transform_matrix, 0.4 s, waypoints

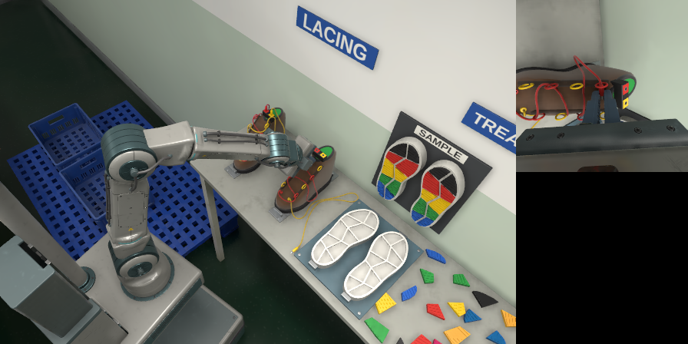R 565 -246 162, 65 -15 -75, 73 -16 66, 6. Camera -97 -545 1034, 49 36 -79, 59 -80 0
matrix: 0.223 0.730 0.646 0.565 0.975 -0.163 -0.153 -0.246 -0.006 0.664 -0.748 0.162; gripper: 0.006

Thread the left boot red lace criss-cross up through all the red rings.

matrix: 0.443 0.713 0.544 0.519 0.883 -0.450 -0.131 -0.245 0.151 0.538 -0.829 0.175; gripper: 0.000
